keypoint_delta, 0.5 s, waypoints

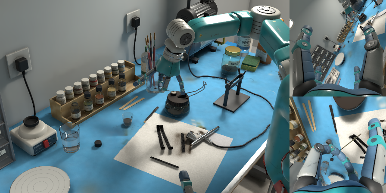R 65 647 1041, -25 97 5, 10 8 -99, 0, tips 0 -4 113, 81 0 119, 0 6 112, -85 0 117. L 66 494 408, -21 7 97, 97 10 21, 126, tips 0 73 123, 73 0 123, 0 -73 123, -73 0 123. Camera 787, 1 55 84, 100 -2 0

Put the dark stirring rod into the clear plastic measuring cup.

R473497497427467503422465494t500505496i500500500m500492495r498500499 L500500500499500500499500500
